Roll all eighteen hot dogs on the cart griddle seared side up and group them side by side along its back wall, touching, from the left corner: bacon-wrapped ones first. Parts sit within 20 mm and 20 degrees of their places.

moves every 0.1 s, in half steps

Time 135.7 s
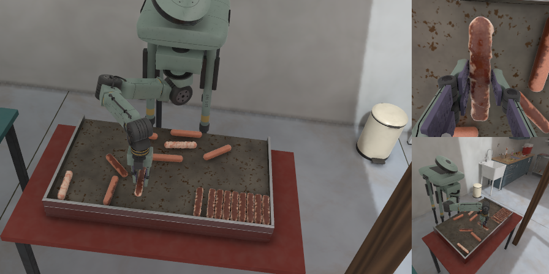C543 R462802512500600500400500504028e420760589

R606504498e539492462
R608506499499502499500e541490462
R606508498499502499500e544494460
R598508497500504500500e546496461
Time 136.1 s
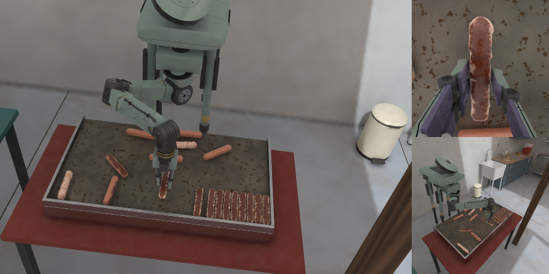C543 R484803511500600500400500506028e429758581

R585512498e541500465
R559516500e527506476
R540518499e516506485
R520512498
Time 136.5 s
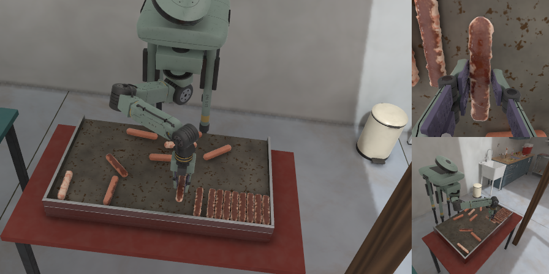C543 R498806511499600500400499507028e436759575

R507504499499502499500
hold
hold
R514510477
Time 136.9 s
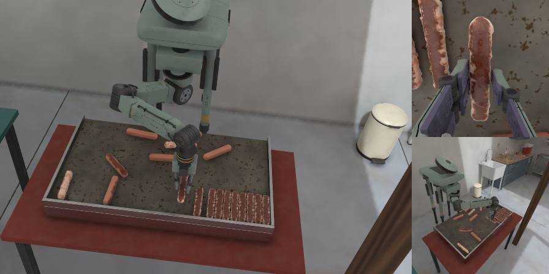C543 R499807511500600500400500508028e436759575

R526524454501498499500
R527542459
R516550480500500500500
R513540494
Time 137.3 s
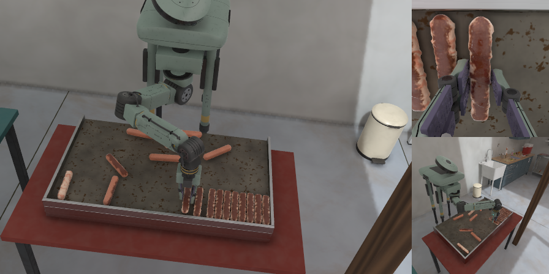C543 R503814504500600501400500508028e441764569

R520522498e509504492
R520508498e513496494
R516504499500500500512
R509504498
